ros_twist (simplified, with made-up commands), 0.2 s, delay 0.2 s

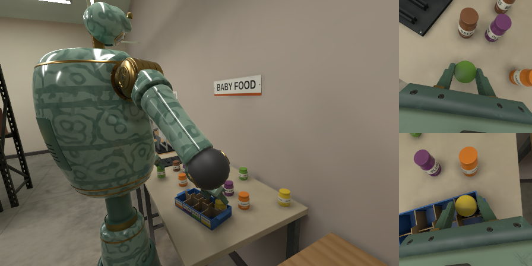R 313 -283 933, 57 -7 -82, -15 -99 -1, 50. L 376 246 931, 57 -1 -82, 0 -100 1, 46. Base. Camera -264 -731 1388, 71 68 -21, 68 -73 -5

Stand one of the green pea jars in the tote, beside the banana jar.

right_twist: {linear: {x: 0.190, y: -0.135, z: 0.031}, angular: {x: 0.00, y: 0.04, z: -0.19}}
right_gripper: {position: 0.064}
left_twist: {linear: {x: -0.021, y: -0.172, z: 0.137}, angular: {x: -0.01, y: 0.00, z: -0.47}}
left_gripper: {position: 0.036}
cmd_vel: {linear: {x: 0.000, y: 0.000}, angular: {z: 0.00}}
